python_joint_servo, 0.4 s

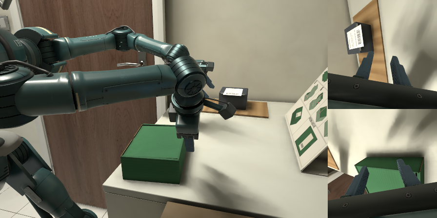R joints 87 2 -84 37 -69 75 28, 610 50 109, -3 53 -85, 5 -85 -53, 60. L joints 100 48 -108 83 -128 78 7, 622 411 132, 46 54 -71, -39 -60 -70, 36. Torso joints 345. Base. Camera 692 -508 382, -25 91 -33, 97 25 -3
right.servo_j([1.519, 0.027, -1.464, 0.647, -1.201, 1.305, 0.497])
right.gripper.move(0.060)
left.servo_j([1.747, 0.838, -1.888, 1.455, -2.226, 1.369, 0.127])
left.gripper.move(0.036)
torso.move(0.345)
base.move(0.000, 0.000, 0.000)

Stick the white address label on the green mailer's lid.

right.servo_j([1.522, 0.027, -1.463, 0.647, -1.201, 1.308, 0.498])
left.servo_j([1.642, 0.729, -1.952, 1.074, -2.399, 1.202, 0.310])
torso.move(0.343)
